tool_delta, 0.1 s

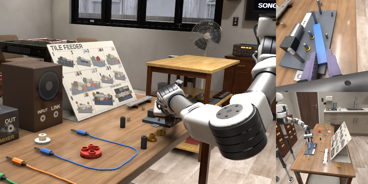R 138 346 1126, 14 56 82, 99 0 -17, 20. Base. Camera 373, 1 22 98, 100 -5 0

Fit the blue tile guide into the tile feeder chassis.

R516496489501499499480 B500500500
